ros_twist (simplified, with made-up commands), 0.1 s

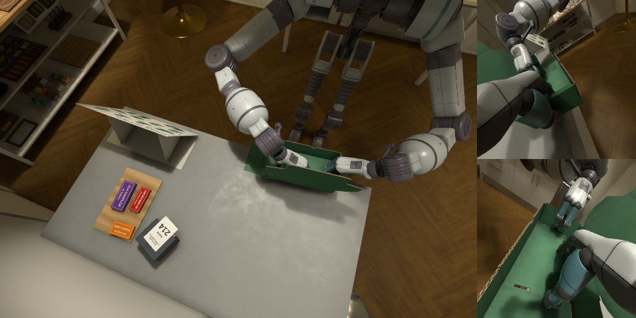R 673 -70 871, 1 2 -100, 6 100 2, 110, tips 21 -6 153, 29 124 155, 5 123 154. L 622 112 884, 1 -8 -100, -11 99 -8, 14, tips 23 -51 151, 29 -85 153, 5 -86 153. Base. Camera 1076 -120 1893, -34 -18 -93, -36 93 -5

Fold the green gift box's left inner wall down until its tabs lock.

right_twist: {linear: {x: 0.000, y: 0.000, z: 0.000}, angular: {x: 0.00, y: 0.00, z: 0.00}}
right_gripper: {position: 0.094}
right_thumb: {thumb_x: 0.000, thumb_y: 0.000, thumb_z: 0.000}
right_index: {index_x: 0.000, index_y: 0.000, index_z: 0.000}
right_middle: {middle_x: 0.000, middle_y: 0.000, middle_z: 0.000}
left_twist: {linear: {x: 0.001, y: 0.016, z: 0.011}, angular: {x: 0.00, y: 0.00, z: 0.00}}
left_gripper: {position: 0.001}
left_thumb: {thumb_x: 0.000, thumb_y: 0.000, thumb_z: 0.000}
left_index: {index_x: 0.000, index_y: 0.000, index_z: 0.000}
left_middle: {middle_x: 0.000, middle_y: 0.000, middle_z: 0.000}
cmd_vel: {linear: {x: 0.000, y: 0.000}, angular: {z: 0.00}}
